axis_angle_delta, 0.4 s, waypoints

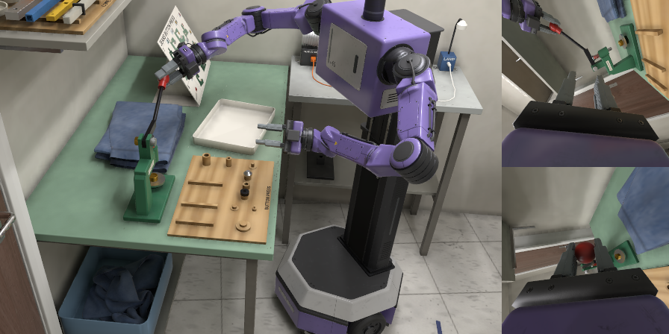R 646 -235 280, 91 15 -39, -35 -26 -90, 34. L 435 58 198, 86 -50 3, 35 55 -76, 36. Base. Camera 1029 1260 1027, -35 -74 -58, -91 41 3

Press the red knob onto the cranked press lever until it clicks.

right position: 0.1 -0.3 0.1; gripper: 2.5
left position: 0.0 0.0 0.0
